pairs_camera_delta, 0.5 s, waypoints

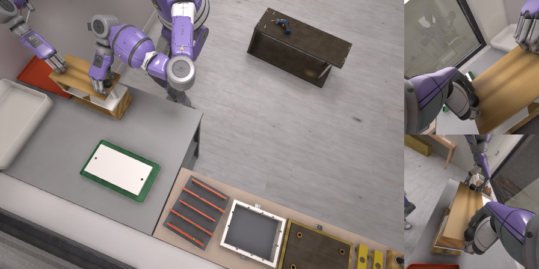R -585 -294 878, -3 34 94, 76 62 -20, 43, tips 15 18 124, 22 75 125, 4 76 125, -13 77 122. L -381 -206 851, -3 35 94, 47 -82 32, 43, tips 16 -18 124, 21 -76 125, 4 -76 126, -13 -77 122. Base. Camera 1721, 3 -35 -94

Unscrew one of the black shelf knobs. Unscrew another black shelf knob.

R: position x=+3 y=+1 z=-1 rotation rx=-1.6 ry=+18.2 rz=+49.1 grip=+1 thumb thumb_x=+0 thumb_y=+0 thumb_z=+0 index index_x=-1 index_y=+1 index_z=+0 middle middle_x=+0 middle_y=+0 middle_z=+0 ring ring_x=+0 ring_y=+0 ring_z=+0 | L: position x=+3 y=-1 z=+0 rotation rx=-1.6 ry=+18.6 rz=+49.1 grip=+1 thumb thumb_x=-1 thumb_y=+0 thumb_z=+0 index index_x=+0 index_y=+0 index_z=+0 middle middle_x=+0 middle_y=+0 middle_z=+0 ring ring_x=+0 ring_y=+0 ring_z=+0
